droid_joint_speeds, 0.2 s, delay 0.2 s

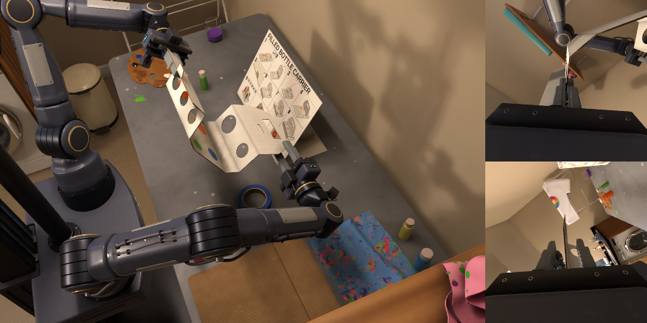R joints 13 57 3 66 66 87 -6, 596 -81 354, 0 100 1, -48 1 -88, 36. L joints 46 11 48 103 63 80 113, 399 79 581, 0 -100 -1, 76 0 -64, 1. Torso joints 589. Base. Camera 298 -717 1250, 17 58 -80, 93 -37 -8

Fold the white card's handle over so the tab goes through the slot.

[-0.01, 0.00, 0.00, 0.00, 0.00, -0.01, 0.00, 1.00, 0.00, 0.00, 0.00, 0.00, 0.00, 0.00, 0.00, 1.00, 0.000, 0.000, 0.000, 0.00]
